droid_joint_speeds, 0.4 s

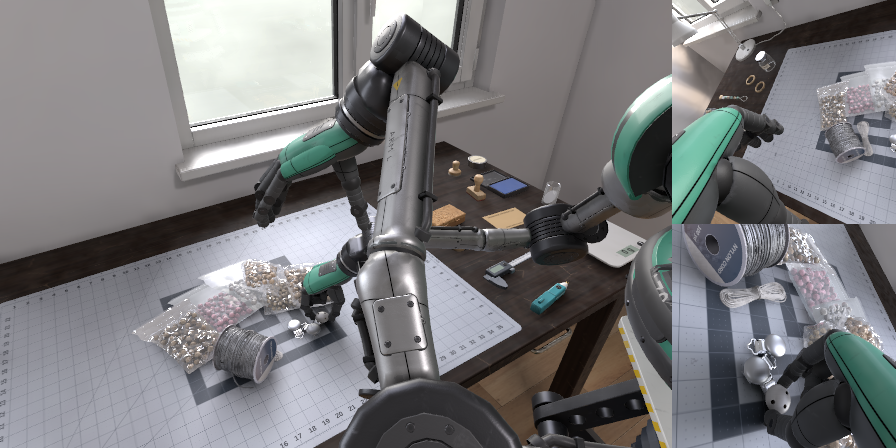R joints 18 28 -20 92 24 -59 11, 538 -226 17, -1 -1 -100, 99 17 -1, 12, tips 15 29 124, 15 66 125, 6 44 65, -10 40 58, -22 40 53. L joints 86 12 -61 100 46 -109 69, 481 -46 387, 0 0 -100, -100 0 0, 96, tips 15 12 123, 21 -106 124, 4 -106 125, -13 -107 122, -28 -104 102. Torso joints 287. Camera 340 384 679, 22 -80 -56, -97 -26 -1

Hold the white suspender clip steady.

[-0.01, 0.05, 0.03, 0.11, 0.04, -0.09, 0.01, 1.00, 0.000, 0.000, 0.000, 0.000, 0.000, 0.000, 0.000, 0.001, -0.007, 0.000, 0.000, 0.000, -0.001, 0.002, -0.004, 0.00, 0.00, 0.00, 0.00, 0.00, 0.00, 0.00, 0.00, 0.000, 0.000, 0.000, 0.000, 0.000, 0.000, 0.000, 0.000, 0.000, 0.000, 0.000, 0.000, 0.000, 0.000, 0.000, 0.000]
